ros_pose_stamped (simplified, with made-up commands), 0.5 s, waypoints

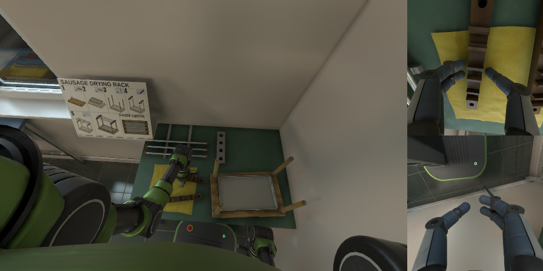R 105 -220 750, 7 0 -100, 100 0 7, 16, tips 0 -18 145, 12 16 146, -12 16 146. L 377 180 821, 9 0 -100, -100 0 -9, 35, tips 0 27 145, 12 -25 146, -12 -26 147. Base. Camera 98 13 1825, 49 10 -86, 20 -98 0
right_pose: {position: {x: 0.1048, y: -0.2202, z: 0.7502}, orientation: {x: 0.707, y: 0.707, z: 0.025, w: 0.024}}
right_gripper: {position: 0.0162}
right_thumb: {thumb_x: 0.0000, thumb_y: -0.0176, thumb_z: 0.1453}
right_index: {index_x: 0.0115, index_y: 0.0157, index_z: 0.1463}
right_middle: {middle_x: -0.0115, middle_y: 0.0157, middle_z: 0.1464}
left_pose: {position: {x: 0.3771, y: 0.1803, z: 0.8214}, orientation: {x: -0.708, y: 0.705, z: -0.033, w: 0.033}}
left_gripper: {position: 0.0349}
left_thumb: {thumb_x: 0.0000, thumb_y: 0.0267, thumb_z: 0.1454}
left_index: {index_x: 0.0115, index_y: -0.0252, index_z: 0.1465}
left_middle: {middle_x: -0.0115, middle_y: -0.0256, middle_z: 0.1469}
base: {forward: 0.0000, left: 0.0000, turn_left: 0.000}

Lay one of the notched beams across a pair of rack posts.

right_pose: {position: {x: 0.1046, y: -0.2202, z: 0.7502}, orientation: {x: 0.707, y: 0.707, z: 0.025, w: 0.024}}
right_gripper: {position: 0.0160}
right_index: {index_x: 0.0115, index_y: 0.0153, index_z: 0.1463}
right_middle: {middle_x: -0.0115, middle_y: 0.0153, middle_z: 0.1464}
left_pose: {position: {x: 0.3768, y: 0.1809, z: 0.8191}, orientation: {x: -0.708, y: 0.705, z: -0.032, w: 0.031}}
left_gripper: {position: 0.0253}
left_thumb: {thumb_x: 0.0000, thumb_y: 0.0218, thumb_z: 0.1454}
left_index: {index_x: 0.0115, index_y: -0.0202, index_z: 0.1464}
left_middle: {middle_x: -0.0115, middle_y: -0.0207, middle_z: 0.1469}
